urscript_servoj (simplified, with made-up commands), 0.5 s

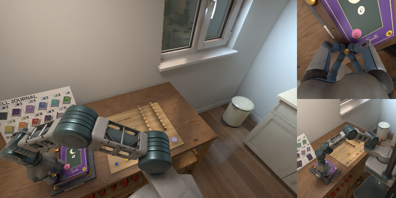R joints -14 -56 49 76 0 56 -128, 384 491 82, 0 0 -100, -95 -30 0, 18, tips 0 -18 157, 19 0 157, 0 19 157, -17 0 157. Torso joints 577. Base. Camera 18 135 794, 69 -24 -69, -33 -94 0
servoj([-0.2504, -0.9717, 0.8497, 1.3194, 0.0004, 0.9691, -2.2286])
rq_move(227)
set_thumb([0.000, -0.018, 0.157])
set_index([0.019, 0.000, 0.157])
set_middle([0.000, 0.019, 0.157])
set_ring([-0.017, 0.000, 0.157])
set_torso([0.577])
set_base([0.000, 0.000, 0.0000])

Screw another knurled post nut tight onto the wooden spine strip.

servoj([-0.2913, -0.9240, 0.8237, 1.3665, 0.0065, 0.9492, -1.0204])
rq_move(250)
set_thumb([0.000, -0.013, 0.155])
set_index([0.012, 0.000, 0.154])
set_middle([0.000, 0.012, 0.154])
set_ring([-0.010, 0.000, 0.153])
set_base([0.000, 0.000, 0.0002])
